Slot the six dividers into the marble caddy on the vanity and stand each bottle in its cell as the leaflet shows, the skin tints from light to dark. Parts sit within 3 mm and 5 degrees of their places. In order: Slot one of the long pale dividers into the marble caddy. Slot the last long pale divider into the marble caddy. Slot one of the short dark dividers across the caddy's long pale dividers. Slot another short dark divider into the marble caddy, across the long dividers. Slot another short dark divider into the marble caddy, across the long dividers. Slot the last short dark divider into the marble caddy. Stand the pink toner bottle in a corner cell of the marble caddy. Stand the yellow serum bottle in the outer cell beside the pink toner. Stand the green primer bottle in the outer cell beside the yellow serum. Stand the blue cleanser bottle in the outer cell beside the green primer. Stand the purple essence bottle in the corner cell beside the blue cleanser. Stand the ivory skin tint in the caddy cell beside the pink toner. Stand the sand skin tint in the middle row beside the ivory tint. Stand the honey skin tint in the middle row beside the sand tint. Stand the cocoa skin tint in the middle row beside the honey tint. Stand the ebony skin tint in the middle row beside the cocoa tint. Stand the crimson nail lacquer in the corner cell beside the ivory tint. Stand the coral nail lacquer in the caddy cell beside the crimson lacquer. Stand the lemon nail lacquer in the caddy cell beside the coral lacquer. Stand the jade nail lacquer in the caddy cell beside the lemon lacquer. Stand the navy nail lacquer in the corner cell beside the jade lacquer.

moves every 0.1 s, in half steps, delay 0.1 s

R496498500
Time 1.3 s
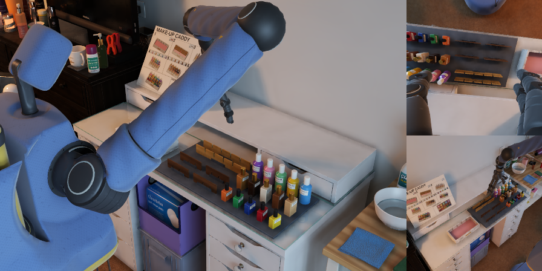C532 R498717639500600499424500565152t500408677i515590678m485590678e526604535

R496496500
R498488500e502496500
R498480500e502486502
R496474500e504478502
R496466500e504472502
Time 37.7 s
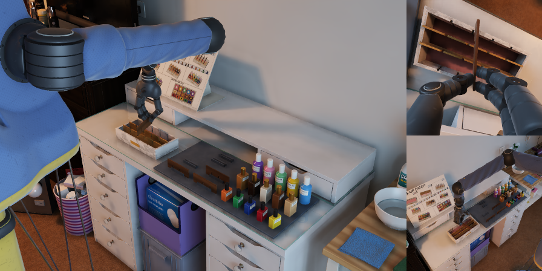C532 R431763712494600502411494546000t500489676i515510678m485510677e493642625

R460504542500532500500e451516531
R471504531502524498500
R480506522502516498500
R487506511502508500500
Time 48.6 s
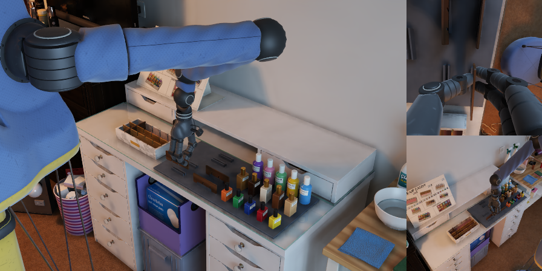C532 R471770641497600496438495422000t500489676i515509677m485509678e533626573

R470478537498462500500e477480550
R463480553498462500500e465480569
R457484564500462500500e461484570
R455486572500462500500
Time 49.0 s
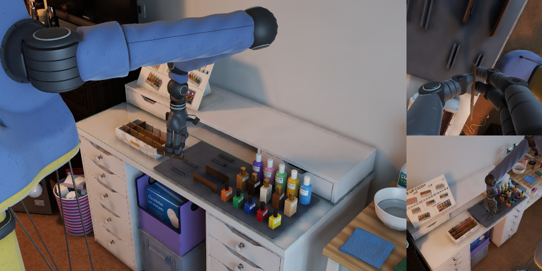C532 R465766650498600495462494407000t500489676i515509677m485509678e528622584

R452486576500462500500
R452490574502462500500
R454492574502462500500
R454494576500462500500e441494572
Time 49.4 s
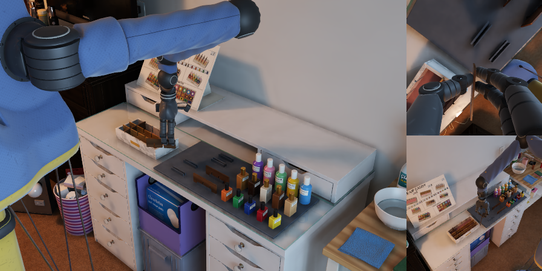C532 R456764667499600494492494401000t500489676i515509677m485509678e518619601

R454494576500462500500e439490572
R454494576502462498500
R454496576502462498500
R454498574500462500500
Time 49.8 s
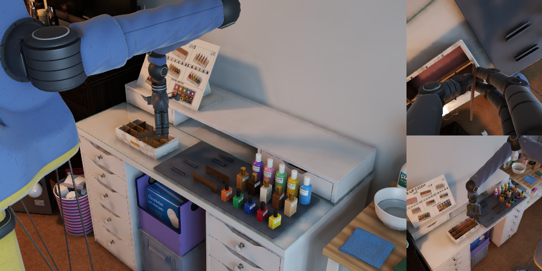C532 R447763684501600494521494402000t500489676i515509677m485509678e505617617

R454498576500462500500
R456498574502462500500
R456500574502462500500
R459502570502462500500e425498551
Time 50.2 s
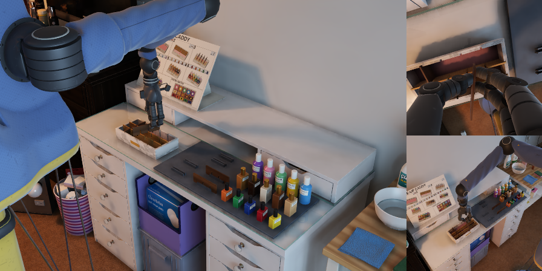C532 R438764701502600494549494413000t500489676i515509677m485509678e489617630

R464502561502464498500
R471502547502468498500
R479504530500476500500
R488504517500486500500
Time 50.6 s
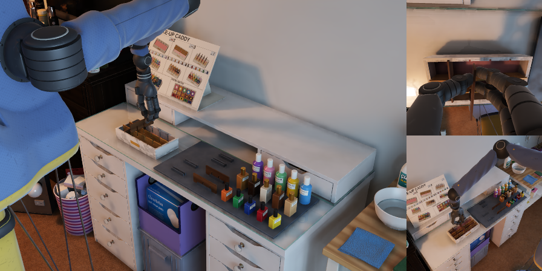C532 R431765714503600494569494428000t500489676i515509677m485509678e475616640

R495504506
R498502500502500500500
hold
hold
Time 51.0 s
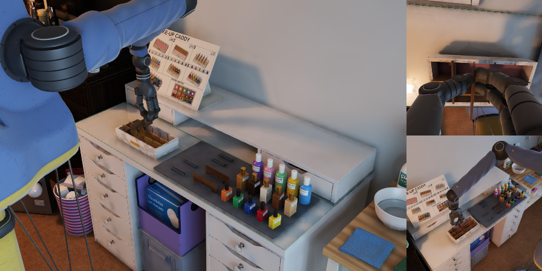C532 R430766715503600495572494431000t500489676i515509677m485509678e472617642

hold
hold
R498502498
R500508496500498500500
R500510496
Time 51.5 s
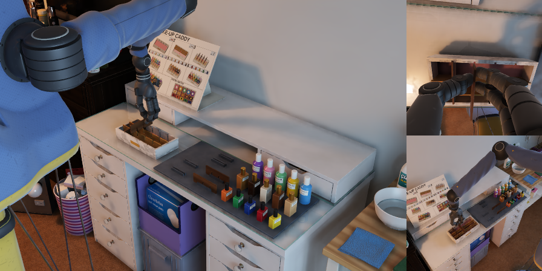C532 R430767715503600495572494431000t500489676i515509677m485509678e472617642

R498506498
R498506498
R498506498
R498506498
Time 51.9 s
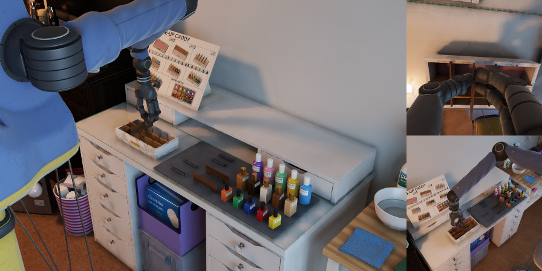C532 R431769715503600495573494432000t500489676i515509677m485509678e472618642

R498504500
R496506500
R496506498
hold
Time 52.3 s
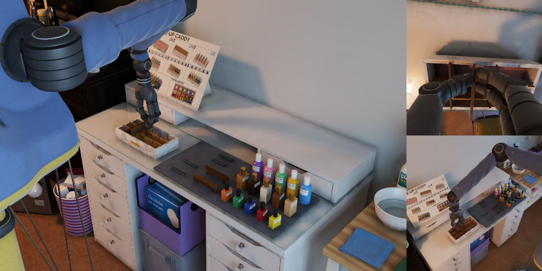C532 R430771715503600495573494432000t500489676i515509677m485509678e472620642

R498498500
hold
Rt500521489m500481491
R498498500t500519491i500486494m500483492
R498504500t500514494i500489496m500487494
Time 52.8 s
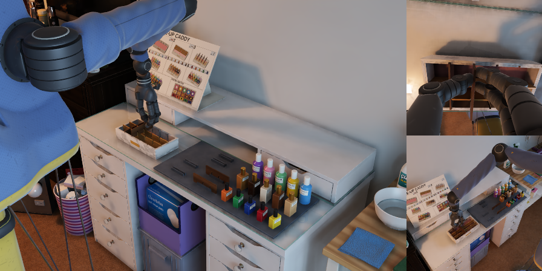C532 R431771715503600495573494432000t500489676i515509677m485509678e472620642

R498512498t500511495i500492497m500489495
R498514498501500494500t500509496i500493497m500491496
R496510500501500488500t500508497i500495498m500492497
R492510499504500478500t500507497m500493497e456516522
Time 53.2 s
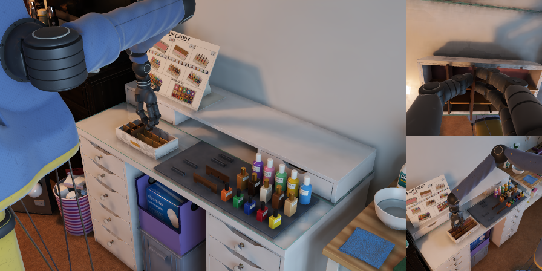C532 R431774715506600495573492432000t500488676i515510678m485509678e470622643

R492510499505500468500t500506498i500496499m500494498e445536525
R492512497506500462500i500496499e439554524
R492512497506500462500t500505498i500497499m500495498e433550524
R496508500502500476500e448530517
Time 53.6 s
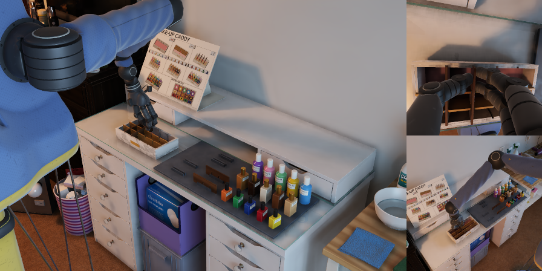C532 R430776715529596499569478431000t500487677i515510678m485509678e460627647

Ri500498499
R500502498t500505498
hold
R500502498t500504499m500496499
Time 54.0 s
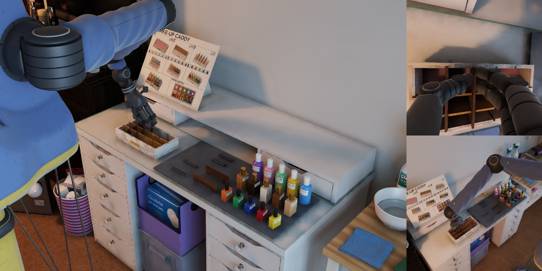C532 R430776715536593499568474431000t500487676i515511677m485510678e454630649

Rt500501500i500499500m500499500
Rt500499500i500501500m500501500
Rt500498499i500502500m500502499
Rt500497499i500504500m500503499
Rt500496500i500506501m500505500
Rt500496500i500507501m500506500
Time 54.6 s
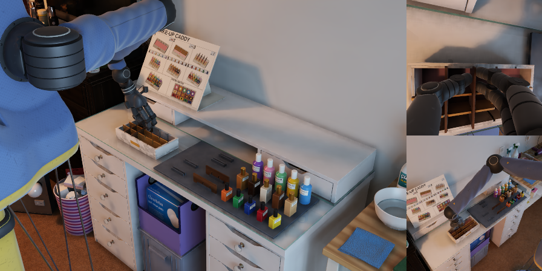C532 R430776715536593499568473431004t500485676i515511677m485512678e454630649

Ri500508502
R498496498t500499500i500507502
R498480498i500506502
R498462500i500501500
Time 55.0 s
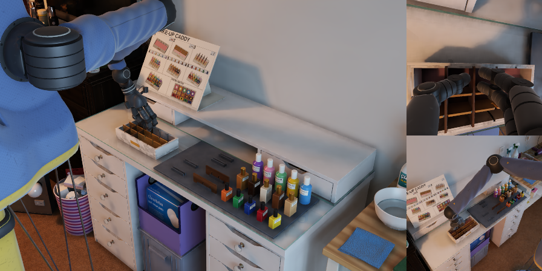C532 R430776715536593499568473431014t500481676i515518678m485517678e454630649

R500452498500504500500i500498499
R501452494500508502500i500497499
R505464490500518504500
R509476489499528506500
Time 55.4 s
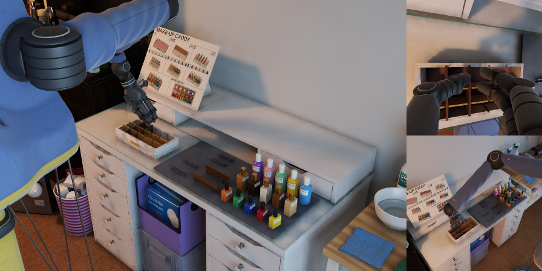C532 R430768714535594498566474429014t500481676i515519678m485517678e457624649

R514486479499534508500
R521488466499534508500e533490487
R533492447501536506500e546476480
R541492432501536506500
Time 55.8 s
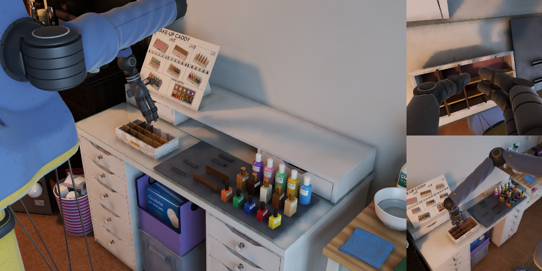C532 R434764709529595491548477415014t500481676i515518678m485517678e464622645

R550494421501536508500
R554498417501536508500
R555500415501534508500
R553500415501534506500
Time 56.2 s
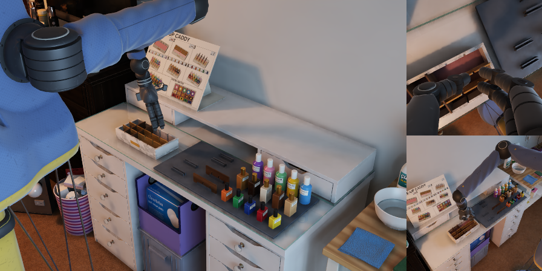C532 R444763693521597486524481405014t500481676i515518678m485517678e484620635

R553500417503536506500e590506429
R553502417503536506500
R554502417503536506500
R555504415503536506500
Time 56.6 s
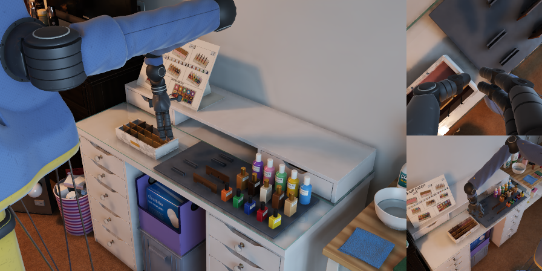C532 R455764674512598485499485401014t500481676i515518678m485517678e504621617

R554502417503536506500
R553502417506536505500
R553504417506534505500e571510393
R553506417506534505500e563508394
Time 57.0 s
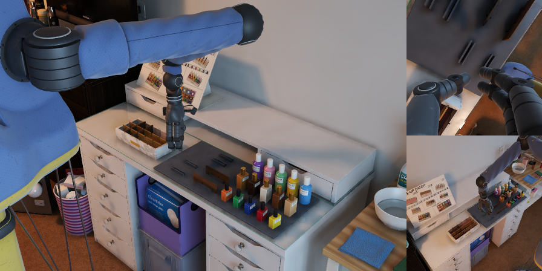C532 R468765655504599487472489405014t500481676i515518678m485517678e522624595

R554506419506536503500e559506387
R552506419506536503500e556516377
R548506424506534503500e549526376
R541508434506532503500e537524389
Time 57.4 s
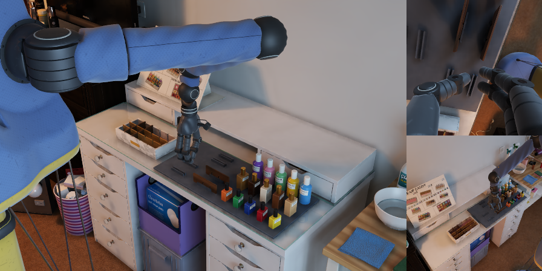C532 R479767637499600492447492415014t500481676i515518678m485517678e535625569

R529508451504524500500
R519506472504516500500
R507504487502508500500
hold
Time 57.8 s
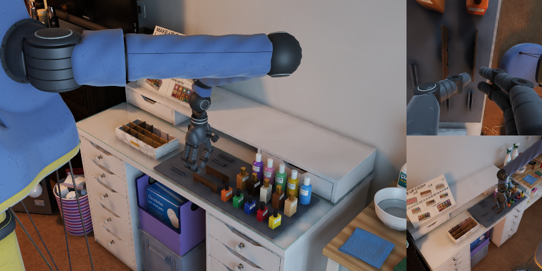C532 R486769626496600496432495427014t500481676i515518678m485517678e541629551

hold
R491514505
R487532509
R489538507
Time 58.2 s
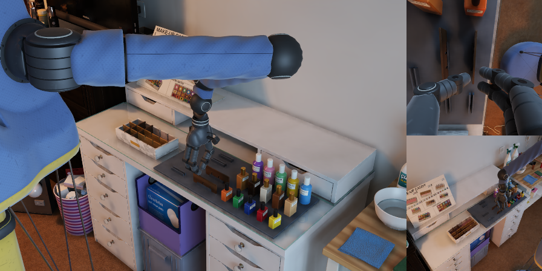C532 R486771626496600497431495427014t500481676i515518678m485517678e541630550

R496534502
R498524500
R498512500
R496504500
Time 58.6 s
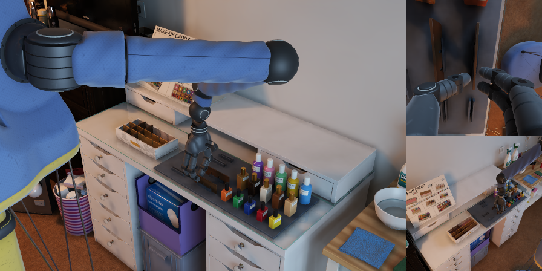C532 R485779627496600496431495427014t500481676i515518678m485517678e539635553

hold
hold
hold
Rt500504500i500496500m500496500
hold
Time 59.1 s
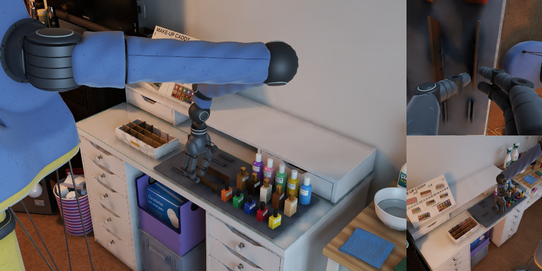C532 R485779627496600496431495427014t500481676i515518678m485517678e539636553

Rt500504500i500496500m500496500
Rt500504500i500496500m500496500
Rt500504500i500496500m500496500
Rt500504500i500496500m500496500
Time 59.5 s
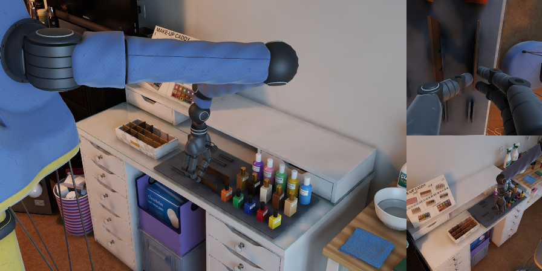C532 R485779627496600497431495427004t500487676i515513678m485513678e539636553

Rt500499500i500496500m500499500
Rt500504498i500497499m500497499
Rt500513494i500491496m500490496
Rt500522489i500486493m500484493
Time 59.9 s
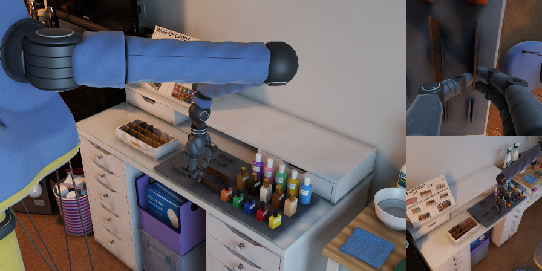C532 R485779627496600496431495427001t500487676i515511678m485511678e539636553

R498488500t500523488i500484492m500483492
R498472500i500483492m500483492
R496462500500504500500e505476494
R496460502500508500500
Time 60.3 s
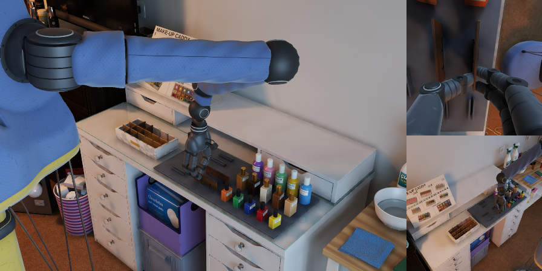C532 R485776627496600497431495428000t500490676i515510677m485510678e540634553

R493464509498516500500
R491474513498528500500
R486480521500536500500
R477484534500538500500
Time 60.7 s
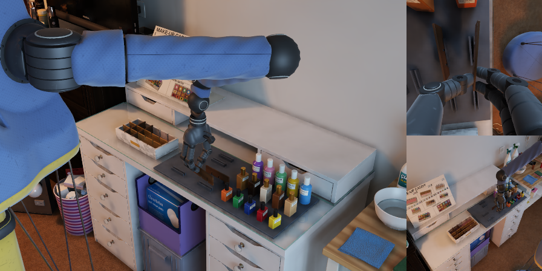C532 R484770629496600497420495440000t500490676i515510677m485510678e540631553

R467484549498538500500
R457486564498536500500e480508560
R452486574500536500500e475506568
R450486577500538498500
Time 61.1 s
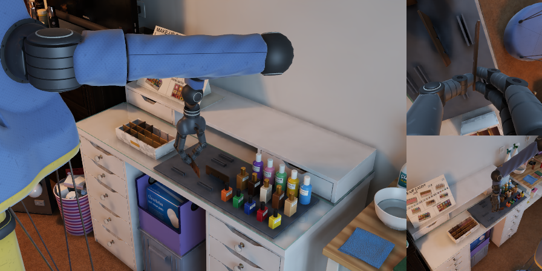C532 R477767641495600498406494465000t500490676i515510677m485510678e537632562

R450486577500538498500
R450488577502538500500
R450488579502538500500
R450490577500538500500e463514565
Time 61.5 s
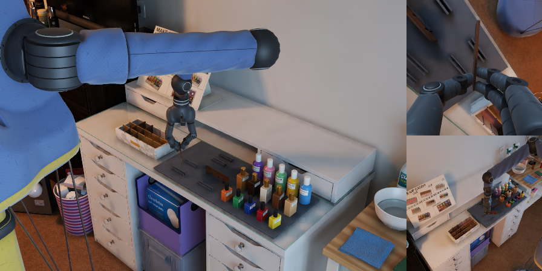C532 R467765659495600499400494494000t500490676i515510677m485510678e531635578

R450492579500538500500e459514566
R450494577502538500500e457516564
R450496577502538500500
R450498577502538500500
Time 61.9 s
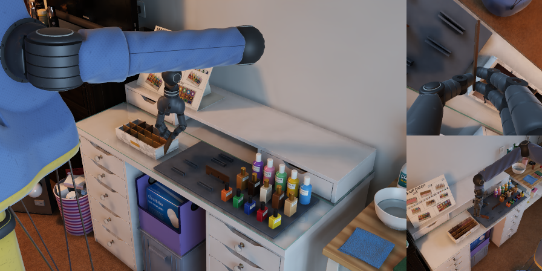C532 R456764677494600501403494524000t500490676i515510677m485510678e522638593

R450498579502538500500
R450500577500536498500
R452500574500536498500
R457502568502538500500e449516551
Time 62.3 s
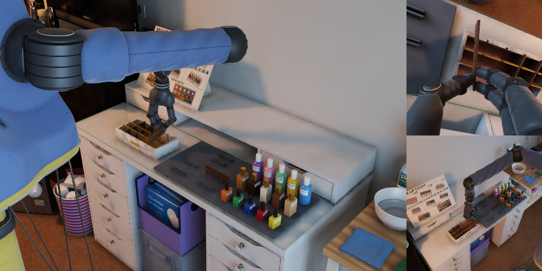C532 R446764695495600502414494550000t500490676i515510677m485510678e510643607

R467504553502532500500
R476504536502522500500
R484506521502512498500
R493504507502506498500
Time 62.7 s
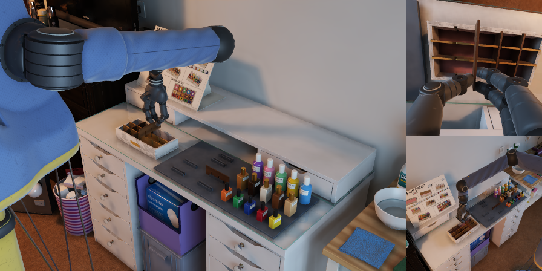C532 R440766706495600503427494568000t500490676i515510677m485510678e501646616

R496502500
hold
hold
hold
R498502502
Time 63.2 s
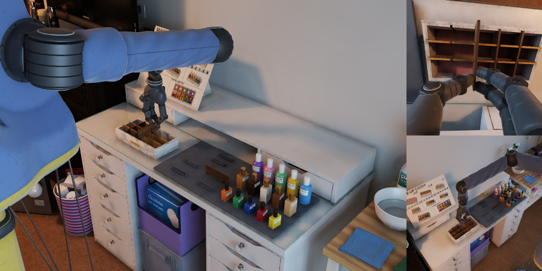C532 R440766706496600504428494569000t500490676i515510677m485510678e500647617

R498506502
R498506500
R498504500
R498504500
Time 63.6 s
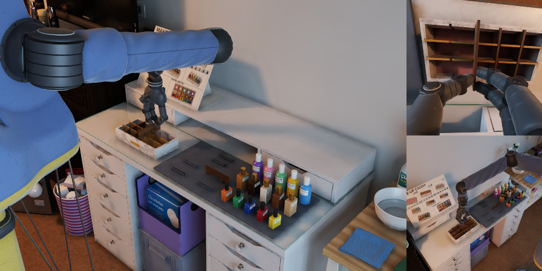C532 R440768707496600504428494569000t500490676i515510677m485510678e500647617

R498504500
R496504500
R496506500
R498506500
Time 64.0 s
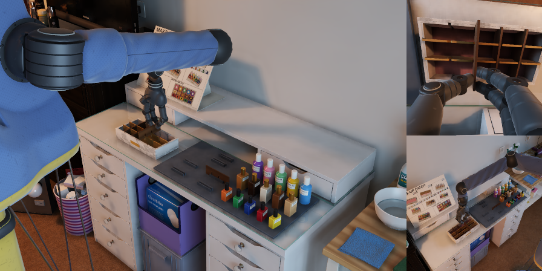C532 R440770707496600504428494569000t500490676i515510677m485510678e499648617

R498506498
hold
hold
hold
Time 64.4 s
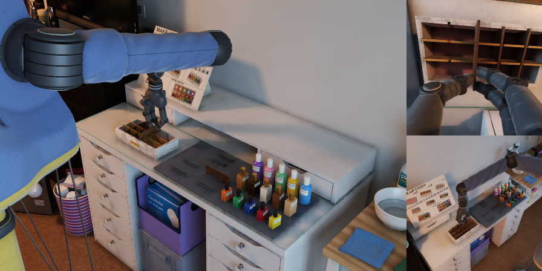C532 R440771707496600504428494569000t500490676i515510677m485510678e499649617

hold
R496506500t500519491i500485493m500484493
R498512500t500514494i500489495m500488495
R498514500504500500500t500511496i500491496m500490496
R498512498510500499500t500509497i500493497m500492497
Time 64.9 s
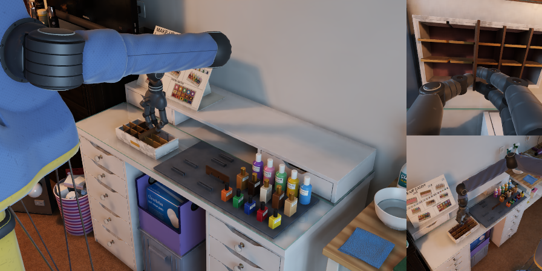C532 R440773707495600504428494569000t500489676i515510677m485510678e499650617

R499512494522498498500t500507497i500494498m500493497
R499510494534498499500t500506497i500495498m500494498
R499512492538500498500t500506498i500496498m500495498
R499510494536500498500t500506498m500496499e547524436
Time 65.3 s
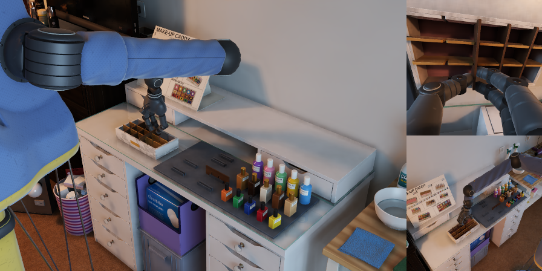C532 R440775706497597523427482566000t500488676i515510678m485510677e506654609

R498508498522500500500t500505498i500497499e528514461
Re510510483
Rm500496499
Ri500497499m500497499
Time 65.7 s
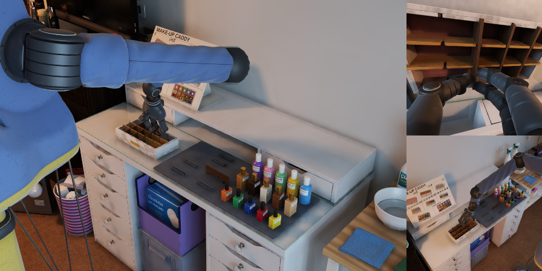C532 R440776706498593536427474563000t500487677i515510677m485510677e512657600

Rt500504498i500498499m500498499
Rt500501500i500499500m500499500
Rt500499500i500501500m500501500
Rt500498500i500502500m500502500
Rt500497500i500504500m500504501
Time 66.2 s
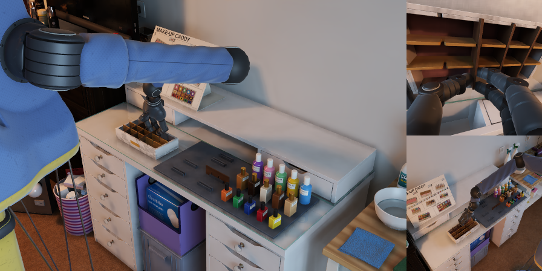C532 R440776706497593536427474563002t500486677i515511678m485510677e512657600

Rt500496500i500505500m500505501
Rt500496500m500507502
Rm500508502
Ri500502500m500509502
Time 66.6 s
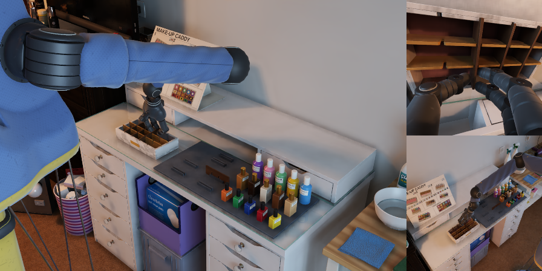C532 R440776706497593536427474563010t500482677i515516678m485513677e512657600

Rm500508502
R498496498m500507502
R498480498
R498464500m500500501
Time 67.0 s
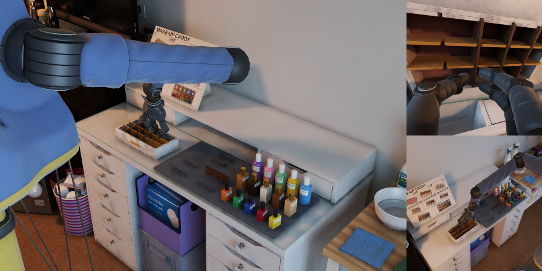C532 R440776706497593536427474563016t500481677i515517678m485521679e512657600

R500454498498498500500m500497500
R500454496498492500500m500496499
R505462494496482500500m500497499
R509476489494472499500m500498499
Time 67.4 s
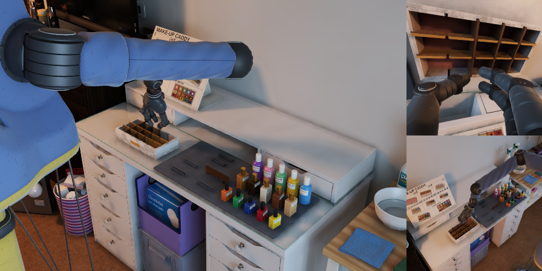C532 R440767705496594535424474560015t500481677i515517678m485519679e514652599

R518484480492468499500e517472488
R527488469492466499500e522468482
R541494454492464497500e532472465
R554496441492464497500e534474457
